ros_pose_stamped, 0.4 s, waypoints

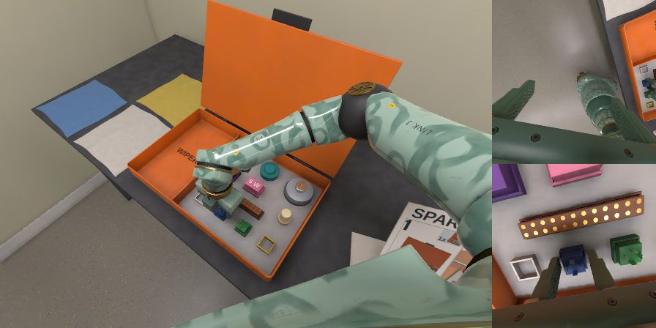R 392 -39 30, 1 0 -100, -80 -60 -1, 40. L 438 364 401, 0 0 -100, 0 -100 0, 110. Base. Head -17 54. Camera 118 -21 618, 56 -17 -81, -29 -96 0
right_pose: {position: {x: 0.3922, y: -0.0387, z: 0.0298}, orientation: {x: -0.894, y: 0.449, z: -0.004, w: 0.001}}
right_gripper: {position: 0.0402}
left_pose: {position: {x: 0.4385, y: 0.3640, z: 0.4008}, orientation: {x: 1.000, y: 0.000, z: 0.000, w: 0.000}}
left_gripper: {position: 0.1100}
base: {forward: 0.0000, left: 0.0000, turn_left: 0.000}
head: {pan: -0.299, tilt: 0.950}

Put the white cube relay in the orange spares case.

right_pose: {position: {x: 0.3908, y: -0.0422, z: 0.0776}, orientation: {x: -0.893, y: 0.451, z: -0.005, w: 0.002}}
left_pose: {position: {x: 0.4383, y: 0.3637, z: 0.4009}, orientation: {x: 1.000, y: 0.000, z: 0.000, w: 0.000}}
base: {forward: -0.0001, left: 0.0000, turn_left: 0.000}
head: {pan: -0.296, tilt: 0.950}
